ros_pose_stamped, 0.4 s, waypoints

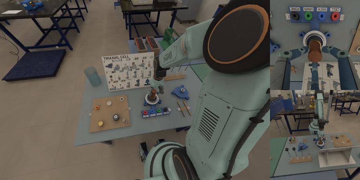R 389 -1 124, -3 0 -100, 49 87 -1, 43, tips 0 -29 146, 25 15 146, -26 15 146. Base. Camera 44 198 683, 56 -9 -82, -16 -99 0
pose: {position: {x: 0.3893, y: -0.0012, z: 0.1243}, orientation: {x: -0.254, y: -0.967, z: 0.002, w: 0.014}}
gripper: {position: 0.0430}
thumb: {thumb_x: 0.0000, thumb_y: -0.0290, thumb_z: 0.1463}
index: {index_x: 0.0254, index_y: 0.0153, index_z: 0.1463}
middle: {middle_x: -0.0259, middle_y: 0.0147, middle_z: 0.1462}
base: {forward: 0.0000, left: 0.0000, turn_left: 0.000}

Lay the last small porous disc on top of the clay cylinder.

pose: {position: {x: 0.3894, y: -0.0012, z: 0.1384}, orientation: {x: -0.254, y: -0.967, z: 0.002, w: 0.014}}
gripper: {position: 0.0459}
thumb: {thumb_x: 0.0000, thumb_y: -0.0312, thumb_z: 0.1463}
index: {index_x: 0.0259, index_y: 0.0157, index_z: 0.1463}
middle: {middle_x: -0.0263, middle_y: 0.0148, middle_z: 0.1462}
